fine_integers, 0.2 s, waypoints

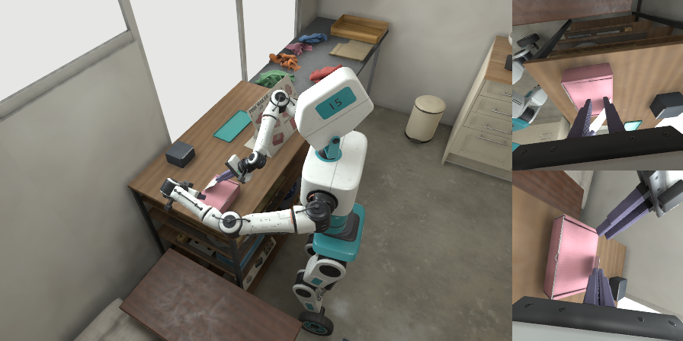R 551 30 1017, 75 5 -66, 66 -11 74, 0. L 606 133 992, -9 -56 -82, 99 -17 0, 28. Base. Camera -28 985 2232, 26 -63 -73, -94 -33 -4
55090,3033,101677,18215,16717,8754,27,60623,13259,99205,20437,17277,-6353,2792,0,0,0

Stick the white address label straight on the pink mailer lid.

53803,3078,99759,18210,16707,8745,0,60152,10092,98485,20439,17275,-6356,2792,0,0,-3
